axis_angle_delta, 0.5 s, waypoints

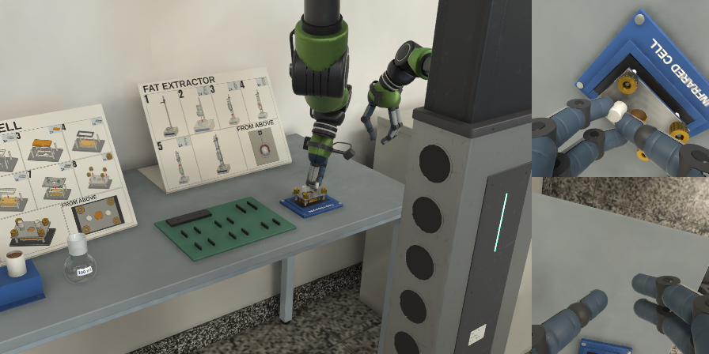R 391 -289 139, 0 0 -100, -95 -33 0, 20, tips 0 -19 146, 12 18 147, -12 18 147. L 385 -56 56, 26 -9 -96, -59 77 -23, 0, tips 0 4 143, 12 -14 147, -12 0 143. Base. Camera -678 854 681, 75 -53 -40, -57 -82 2

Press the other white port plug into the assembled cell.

right position: 0.0 0.0 0.0; rotation: -0.58 0.23 0.79 0.2; gripper: 2.0; thumb: 0.0 0.0 0.0; index: 0.0 0.1 0.0; middle: 0.0 0.0 0.0
left position: -0.2 0.5 -0.5; rotation: 0.92 0.38 0.08 0.5; thumb: 0.0 -1.8 -1.0; index: 0.0 2.3 -1.0; middle: 0.0 0.9 -0.5
base: 0.0 0.0 0.0
